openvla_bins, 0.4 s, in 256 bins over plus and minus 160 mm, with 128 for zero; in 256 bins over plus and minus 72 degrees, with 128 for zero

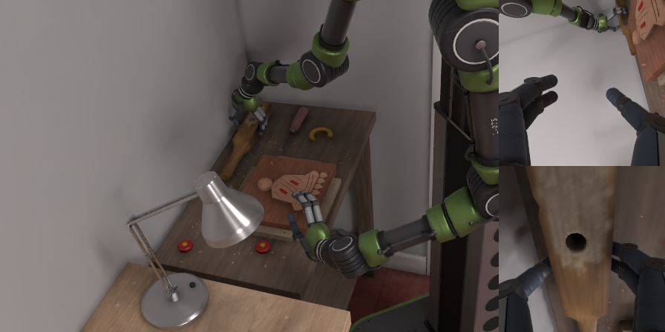R 3 -127 2146, 16 76 62, 93 9 -35, 57, tips 0 -38 145, 12 36 146, -12 36 146. L 117 104 1580, -40 -67 63, -23 74 64, 61, tips 0 40 145, 12 -38 146, -12 -38 146. Base. Camera 1275, -16 -76 -63

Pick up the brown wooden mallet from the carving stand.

121 117 87 124 123 125 85 128 128 128 128 128 128 128 128 128 126 129 129 130 127 127 125 128 128 128 128 128 128 128 128 128 128 128 128
